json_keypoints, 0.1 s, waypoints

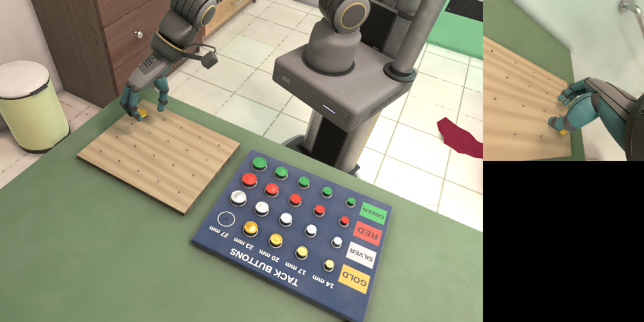R 611 -33 65, 4 0 -100, 99 -14 4, 34, tips 13 16 104, 20 62 105, 6 63 105. Base. Camera 863 470 553, -48 -45 -75, -74 66 7
{"arm": {"points": [606.7, -33.0, 185.3, 584.1, -29.4, 64.4, 637.9, -36.9, 66.3], "thumb": [13.3, 15.5, 104.3], "index": [20.2, 62.2, 105.3], "middle": [5.6, 62.8, 105.2]}, "base": [0.0, 0.0, 0.000]}

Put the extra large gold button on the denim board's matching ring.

{"arm": {"points": [602.8, -78.7, 173.4, 580.4, -72.8, 52.5, 633.2, -86.0, 54.4], "thumb": [13.2, 15.5, 104.3], "index": [20.2, 62.3, 105.3]}, "base": [-0.7, 0.4, 0.000]}
